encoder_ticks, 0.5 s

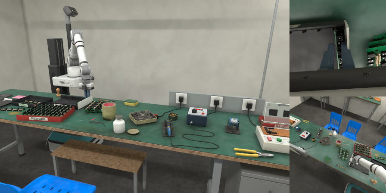R joints 45 45 95 0 39 44, 468 -407 52, 1 -1 -100, 100 1 1, 12. Torso joints 466. Base. Camera 1426 -1806 569, -30 91 -30, 95 31 0
2560,2566,3134,2047,2486,2552,12,466,0,0,2048

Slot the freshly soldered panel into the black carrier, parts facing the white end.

2560,2533,3135,2047,2515,2549,12,466,0,0,2048
